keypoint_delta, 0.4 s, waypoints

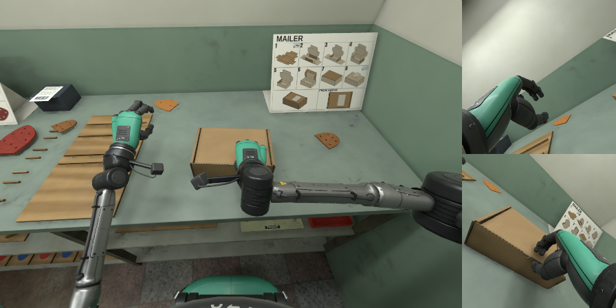R 31 409 310, 1 93 36, 2 -36 93, 21, tips 16 33 123, 24 69 125, 6 68 124, -10 40 60, -21 40 54. L -254 347 436, 3 46 88, -2 89 -46, 34, tips 15 -22 124, 24 -71 125, 6 -71 125, -10 -40 66, -21 -39 60. Base. Head 0 43. Camera 486, 0 76 65, 100 0 0

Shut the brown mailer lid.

R500503502500503488500498505t499491501i500501500m500505501r499500503l500499504 L500500500500505498500497503t500501500r500500500l500500500 B500500500
